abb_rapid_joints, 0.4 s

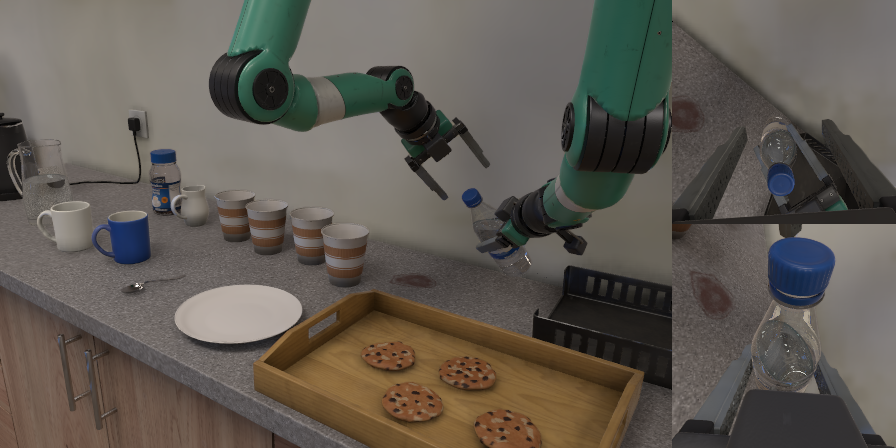R joints -35 3 60 77 -19 -135, 320 117 126, 49 73 -49, 76 -8 65, 58. L joints -4 -32 126 4 -47 -122, 285 169 226, 73 -10 -67, 53 -53 66, 80. Torso joints 594. Base. Camera -557 -403 472, 65 69 -32, 73 -68 0
T_ROB_R: MoveAbsJ [-34.9,3.2,60.3,77.4,-18.9,-135.0], vmax, fine, tool0;
T_ROB_R: g_MoveTo 57.8;
T_ROB_L: MoveAbsJ [-3.9,-31.5,126.2,3.5,-47.3,-122.1], vmax, fine, tool0;
T_ROB_L: g_MoveTo 80.0;
Set_torso [594.1];
Set_base [0.0,0.0,0.0];

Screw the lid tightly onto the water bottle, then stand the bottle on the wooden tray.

T_ROB_R: MoveAbsJ [-47.9,-4.4,78.7,58.7,-26.7,-104.0], vmax, fine, tool0;
T_ROB_R: g_MoveTo 53.3;
T_ROB_L: MoveAbsJ [1.3,-31.7,126.0,3.0,-44.2,-124.8], vmax, fine, tool0;
Set_base [0.0,-0.1,0.0];
